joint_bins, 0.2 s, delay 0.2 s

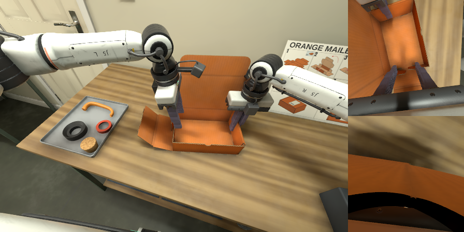R joints 78 33 -82 84 -101 90 -135, 522 -176 838, 1 0 -100, 9 -100 0, 8. L joints 93 28 -91 98 -88 78 -20, 472 43 918, 8 -20 -98, -100 0 -8, 55. Torso joints 330. Base. Head 9 49. Camera 146 12 1297, 65 10 -75, 15 -99 0

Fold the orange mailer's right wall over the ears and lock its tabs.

129 128 129 128 129 129 128 9 131 113 119 151 79 115 148 20 125 128 128 128 128 128
